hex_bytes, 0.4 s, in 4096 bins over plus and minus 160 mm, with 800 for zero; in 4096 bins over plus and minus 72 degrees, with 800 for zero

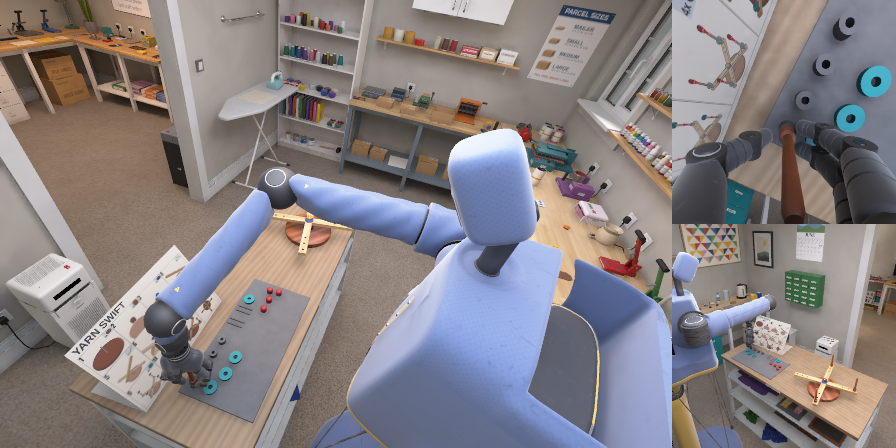R -322 1043 405, 0 100 0, 99 0 12, 28, tips 0 -26 176, 15 25 178, -15 24 178. Base. Camera 1093, 8 65 76, 99 -13 0

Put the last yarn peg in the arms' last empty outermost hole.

800800800800800800F438008937FF8007608008007767FD800800800
